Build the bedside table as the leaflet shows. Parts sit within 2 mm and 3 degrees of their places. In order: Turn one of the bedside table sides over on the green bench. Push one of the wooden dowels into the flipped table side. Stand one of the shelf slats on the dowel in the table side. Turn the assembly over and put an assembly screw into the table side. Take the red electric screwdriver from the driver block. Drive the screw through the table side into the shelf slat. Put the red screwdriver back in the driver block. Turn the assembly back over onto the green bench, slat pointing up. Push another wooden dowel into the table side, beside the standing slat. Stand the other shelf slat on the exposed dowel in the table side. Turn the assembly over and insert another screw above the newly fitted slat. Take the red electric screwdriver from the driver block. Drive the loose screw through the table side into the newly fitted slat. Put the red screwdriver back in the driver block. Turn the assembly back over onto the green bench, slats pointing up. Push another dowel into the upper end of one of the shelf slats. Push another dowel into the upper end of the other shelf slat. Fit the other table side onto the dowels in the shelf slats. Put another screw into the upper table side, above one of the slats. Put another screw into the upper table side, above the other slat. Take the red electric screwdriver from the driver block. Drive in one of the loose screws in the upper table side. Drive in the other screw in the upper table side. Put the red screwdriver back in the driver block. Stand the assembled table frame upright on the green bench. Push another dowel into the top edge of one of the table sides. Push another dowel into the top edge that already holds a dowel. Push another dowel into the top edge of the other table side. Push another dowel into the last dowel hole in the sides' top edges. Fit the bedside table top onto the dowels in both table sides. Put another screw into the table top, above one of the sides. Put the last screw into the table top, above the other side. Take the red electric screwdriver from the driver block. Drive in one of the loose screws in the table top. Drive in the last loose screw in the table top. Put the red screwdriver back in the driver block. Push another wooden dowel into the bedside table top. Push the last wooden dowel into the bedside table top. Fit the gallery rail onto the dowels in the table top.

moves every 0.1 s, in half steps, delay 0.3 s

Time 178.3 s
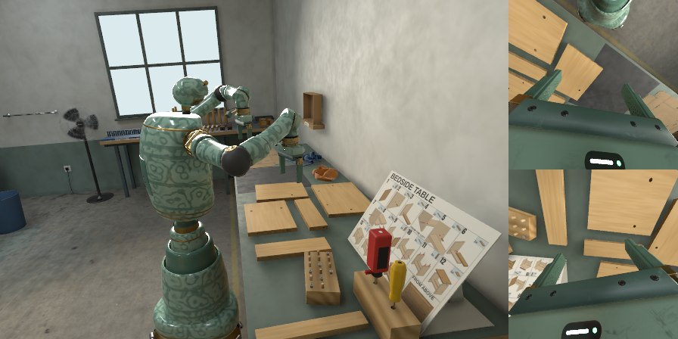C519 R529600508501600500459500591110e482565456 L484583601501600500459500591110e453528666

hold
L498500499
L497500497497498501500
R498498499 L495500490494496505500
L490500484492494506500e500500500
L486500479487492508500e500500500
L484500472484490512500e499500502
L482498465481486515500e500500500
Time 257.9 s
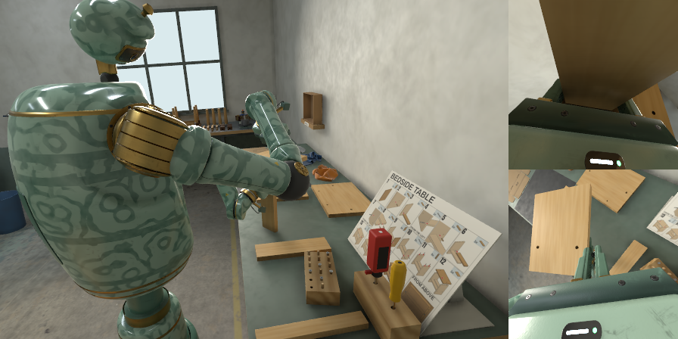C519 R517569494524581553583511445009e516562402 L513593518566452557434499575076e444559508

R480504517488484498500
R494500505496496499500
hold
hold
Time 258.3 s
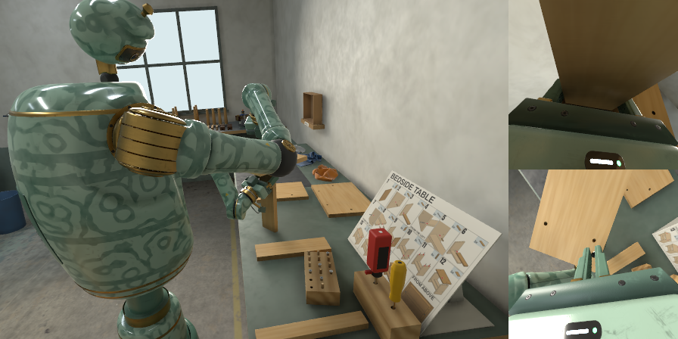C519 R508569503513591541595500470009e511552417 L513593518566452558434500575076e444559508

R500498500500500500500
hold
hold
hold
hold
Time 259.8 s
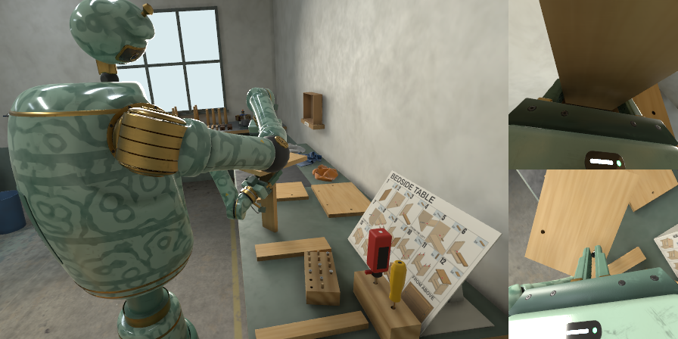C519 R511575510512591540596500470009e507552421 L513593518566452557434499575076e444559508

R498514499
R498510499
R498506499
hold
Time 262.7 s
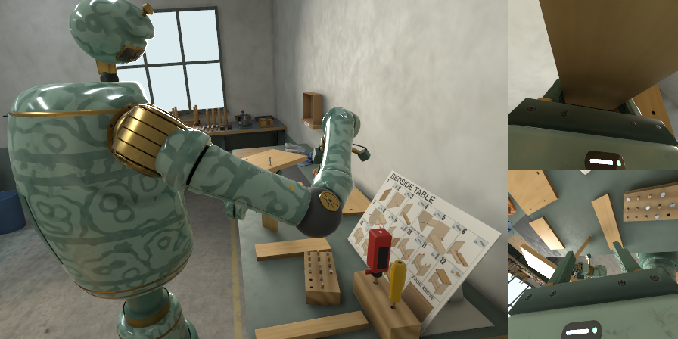C519 R549586447489587547475543413070e524564360 L513593518567452557434499575076e444559508

R547516397494564532500
R547518397494564532500e482484431
R545522397494564532500e478484437
R540526399495562530500
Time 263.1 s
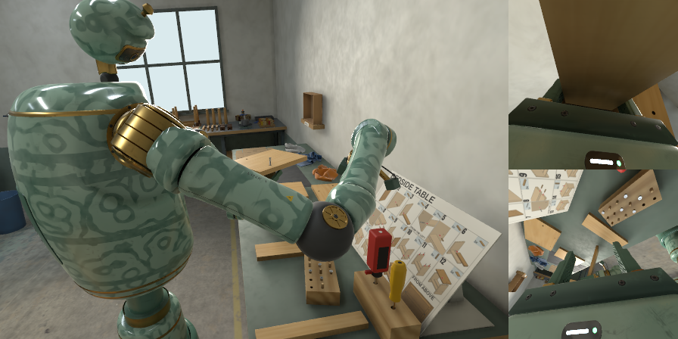C519 R560589425490586550428529437070e521560341 L513593518566452557434499575076e444559508

R531526413494554525500
R523524434494540519500
R513514466496522511500
R503506490
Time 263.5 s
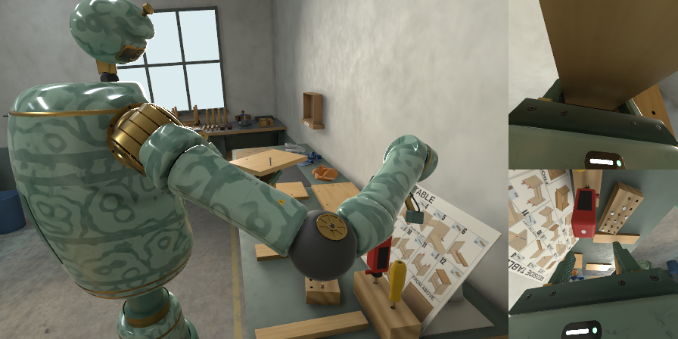C519 R570594403494586551403507477070e517557329 L513593518566452557434499575076e444559508

hold
hold
hold
hold
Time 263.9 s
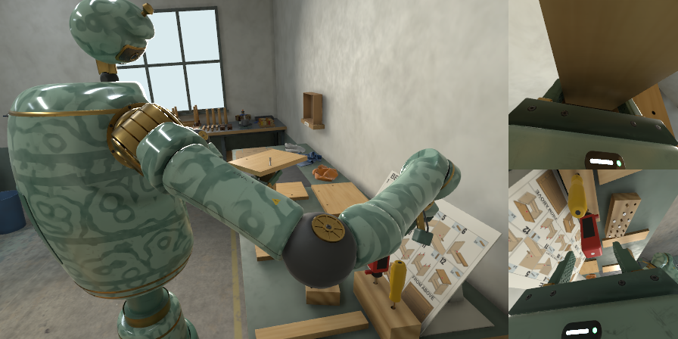C519 R572597396495586550400500491070e516556327 L513593518567452557434499575076e444559508

R499498502
hold
R497498501
hold
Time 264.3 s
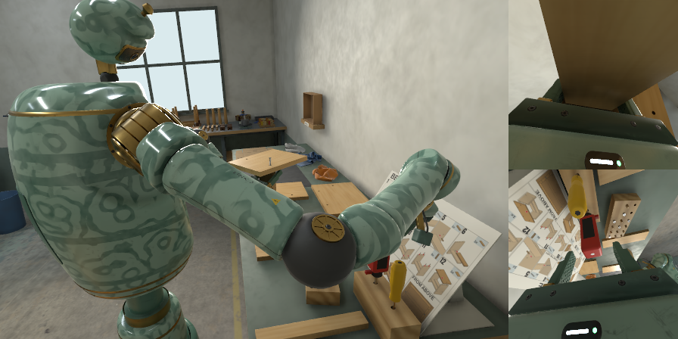C519 R572597396495586550400500491070e516556327 L513593518566452557434499575076e444559508

hold
hold
hold
hold
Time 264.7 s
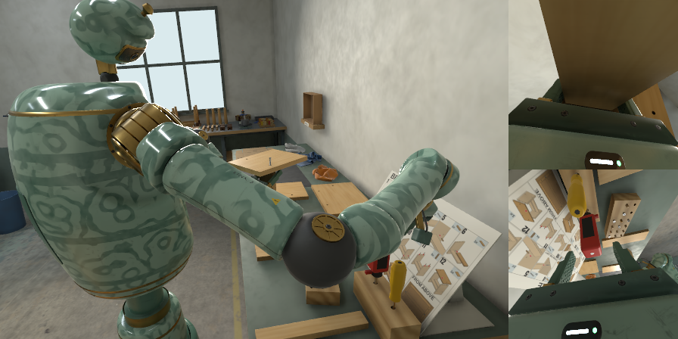C519 R572597397495586550400500491070e516556327 L513593518566452557434499575076e444559508

hold
hold
hold
R501516511
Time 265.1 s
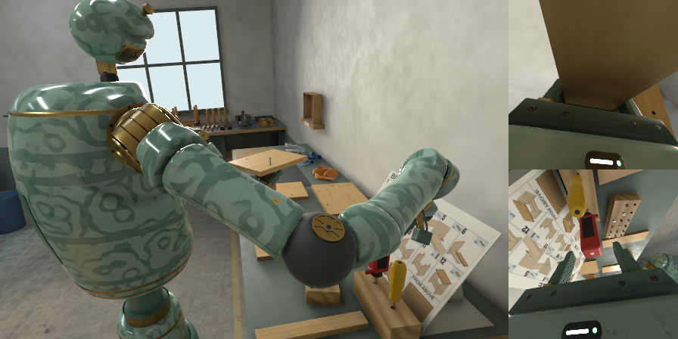C519 R572597397495586550400500491070e516556327 L513593518566452557434499575076e444559508

R504536522498502499500
R503554530
R501562536
R497562535
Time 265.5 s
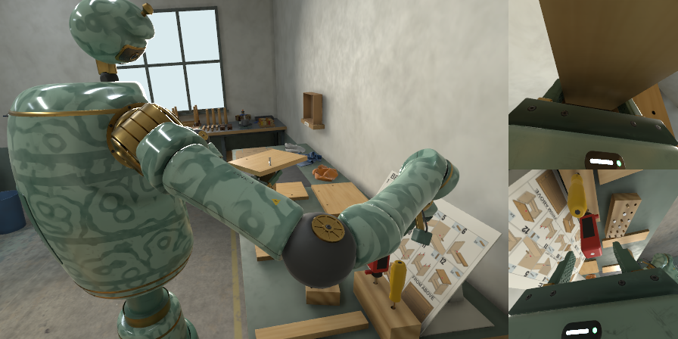C519 R572599398495586550400500491070e516558329 L513593518566452557434499575076e444559508

R497552530
R497538522
R498522514
R498510508
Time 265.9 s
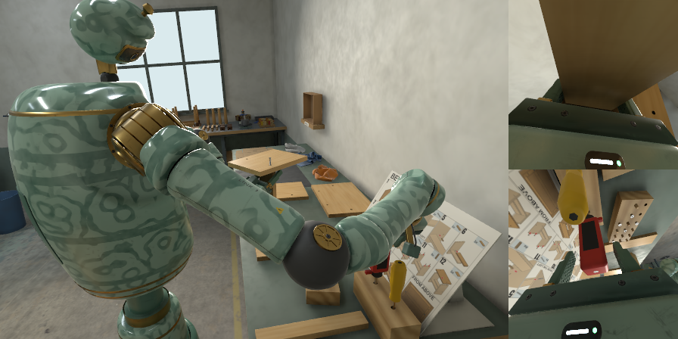C519 R573613405495587549400500491070e516565336 L513593518567452557434499575076e444559508

hold
hold
R498498499500500500460
R498500499500500500460
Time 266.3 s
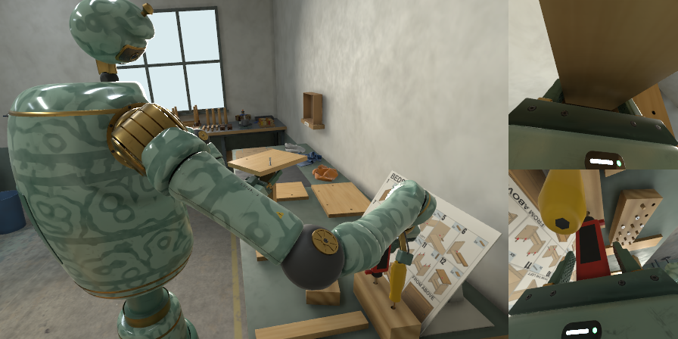C519 R572617408496587549400500491070e516567338 L513593518566452557434499575076e444559508

R500500500500500500460
R500500500500500500490
R500500500501500498490
R500500500501500498490
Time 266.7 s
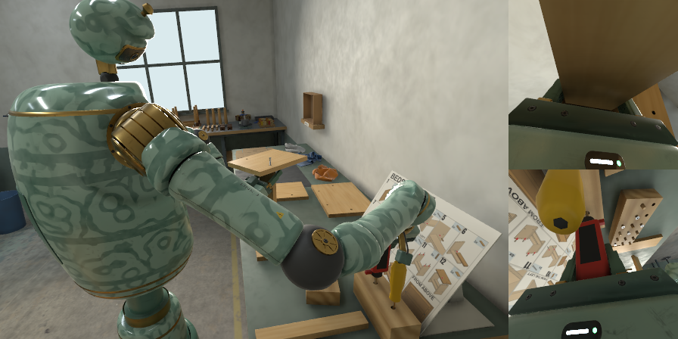C519 R572617408496587550400500492042e516567338 L513593518566452557434499575076e444559508

R500500500
hold
hold
hold
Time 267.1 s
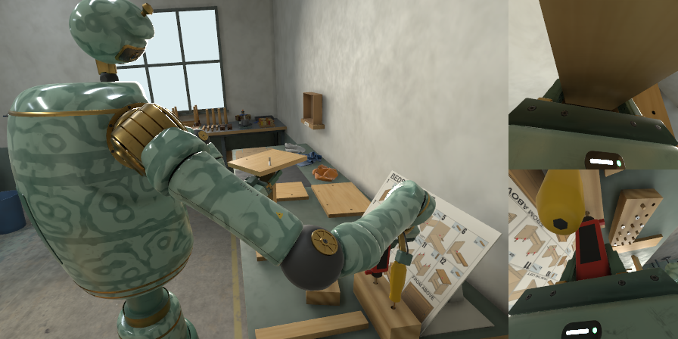C519 R572617408496587550400500492042e516567338 L513593518566452557434499575076e444559508

hold
R500482500
R500460500
R500438500500500500500
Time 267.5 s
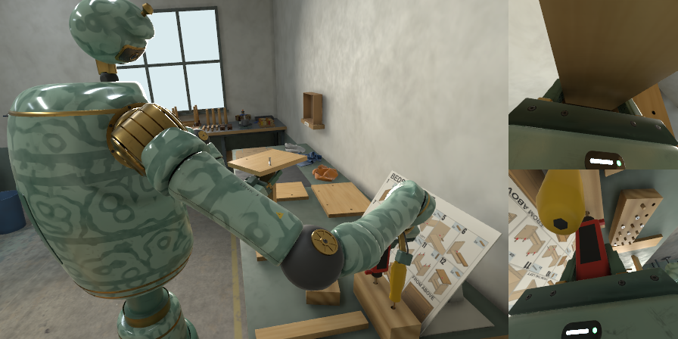C519 R572617408496587550400500491042e516567338 L513593518566452557434499575076e444559508

R499426502
R499416502
R497412510
R481424542501496503500
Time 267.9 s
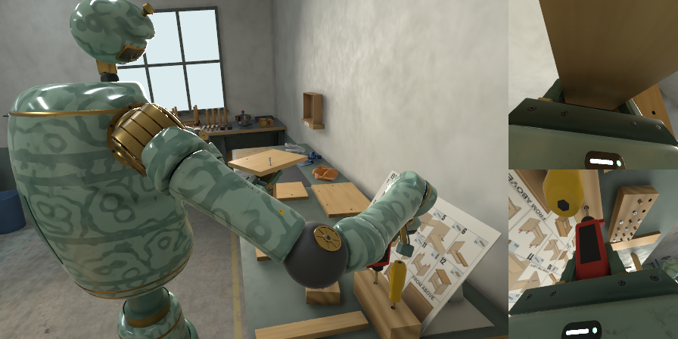C519 R572608408496587550400500492042e518562336 L513593518566452557434499575076e444559508

R465436577503494503500
R457444598503492503500
R454448599501492503500
R453450596501494503500
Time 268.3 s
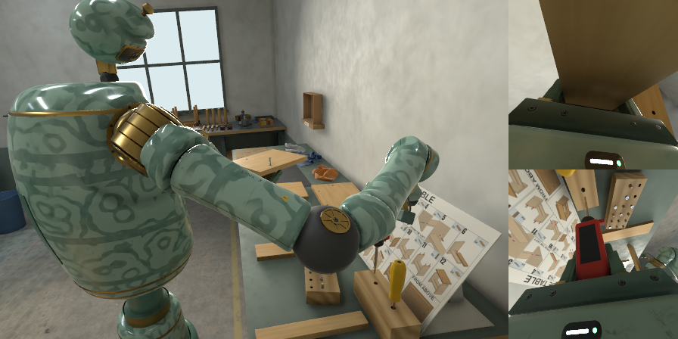C519 R569592414494587550401499490042e522557339 L513593518566452557434499575076e444559508

R452448594501494503500
R450448593501494503500
R449448595501496503500e513488578
R450448593
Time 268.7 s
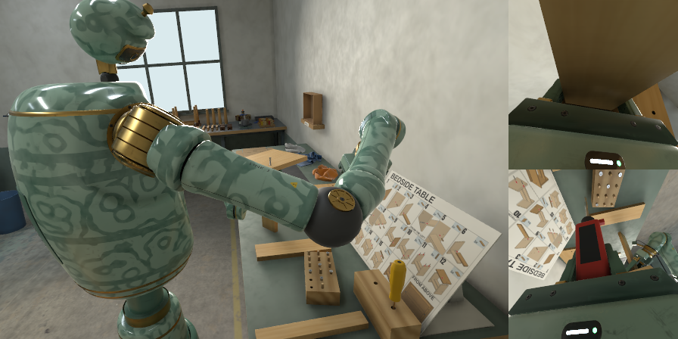C519 R560581435490586550401497485042e527555353 L513593518566452557434499575076e444559508

R449446591500498500500
R447446590
R445446590500498500500
R443446587499500497500
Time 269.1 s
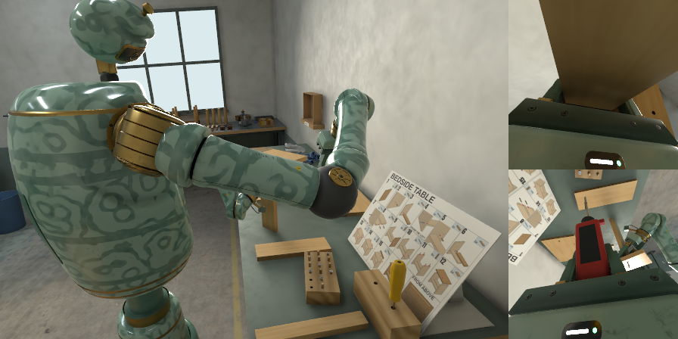C519 R549570456487586550402496482042e530551370 L513593518566452557434499575076e444559508

R443446587
R442446585499502497500
R441446582499504497500
R438444583499506496500e470456583
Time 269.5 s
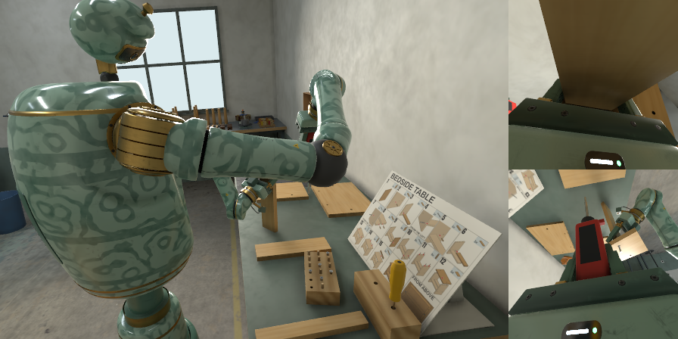C519 R537559476487586549402496482042e529542388 L513593518566452557434499575076e444559508

R436446583499506496500
R435446580501508496500
R436448578503508497500
R442458566503508497500
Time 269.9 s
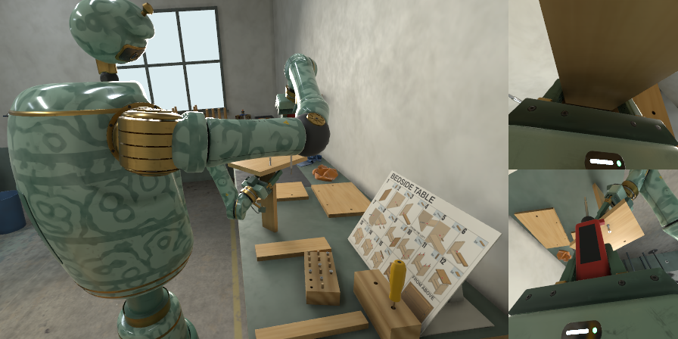C519 R524547494491587548401498485042e523532407 L513593518567452557434499575076e444559508

R455466551503506499500
R476480528
R494494506502502501500
R501498498
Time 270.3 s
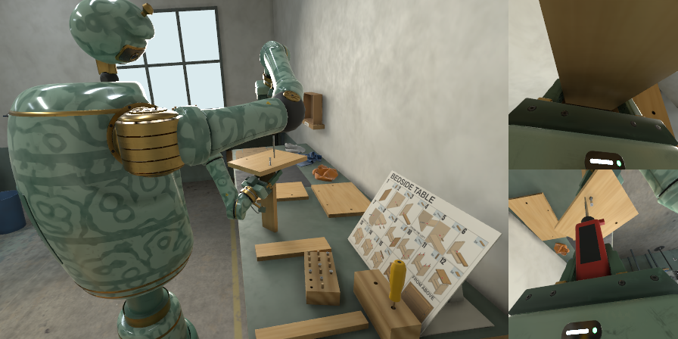C519 R511538510495587549400500490042e513522420 L513593518566452557434499575076e444559508

hold
hold
hold
hold
